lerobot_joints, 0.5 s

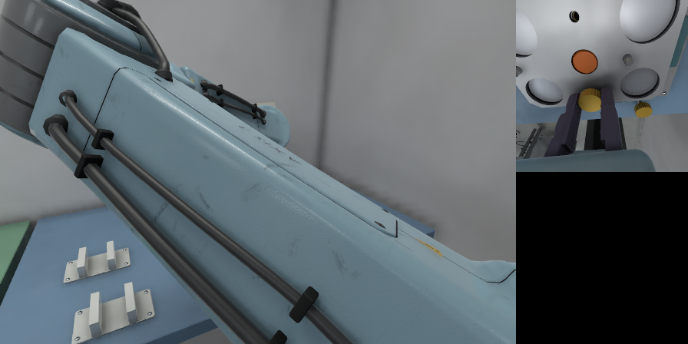R joints -35 66 -73 103 45 83 90, 573 -63 59, 0 0 -100, 10 -99 0, 24. Torso joints 538. Base. Camera 135 170 361, 83 -43 -34, -46 -89 1
{"j1.pos": -34.9, "j2.pos": 66.2, "j3.pos": -72.7, "j4.pos": 102.5, "j5.pos": 45.2, "j6.pos": 82.6, "j7.pos": 90.4, "grip.pos": 33, "t1.pos": 538.2, "forward.pos": 0.0, "left.pos": 0.0, "turn_left.pos": 0.0}

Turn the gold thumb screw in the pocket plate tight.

{"j1.pos": -38.1, "j2.pos": 76.1, "j3.pos": -83.8, "j4.pos": 104.8, "j5.pos": 47.9, "j6.pos": 97.7, "j7.pos": 136.8, "grip.pos": 47, "t1.pos": 539.4, "forward.pos": 0.0, "left.pos": 0.2, "turn_left.pos": 0.0}
